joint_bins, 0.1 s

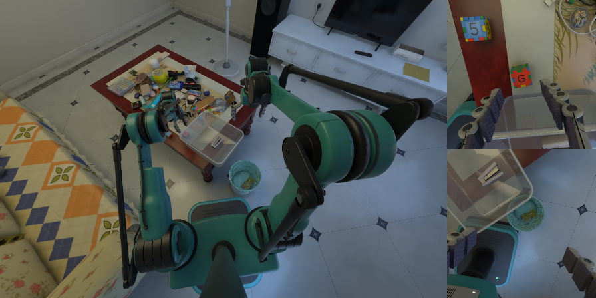R joints 2 15 118 0 90 -2, 515 -192 378, 0 0 -100, 0 -100 0, 116. L joints 1 68 130 3 92 52, 701 177 112, -4 -5 -100, 80 -61 0, 57. Torso joints 10. Camera 39 -9 988, 46 -7 -88, -14 -99 0

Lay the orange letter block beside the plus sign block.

128 128 128 128 128 128 255 128 133 131 128 128 128 125 128
